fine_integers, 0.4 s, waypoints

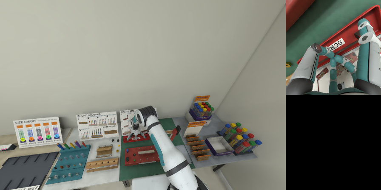R 615 185 43, -1 0 -100, 100 1 -1, 4, tips 0 -10 134, 93 -31 143, 7 8 133, -6 8 134, -94 -31 143. Base. Camera 31 179 1045, 80 -9 -60, -11 -99 0
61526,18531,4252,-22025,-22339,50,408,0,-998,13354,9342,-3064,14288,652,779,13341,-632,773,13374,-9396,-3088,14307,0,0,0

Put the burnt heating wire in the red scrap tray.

61460,18521,3497,-22031,-22353,14,0,0,-863,13210,9306,-3059,14306,558,654,13238,-607,689,13272,-9364,-3075,14325,-12,17,2
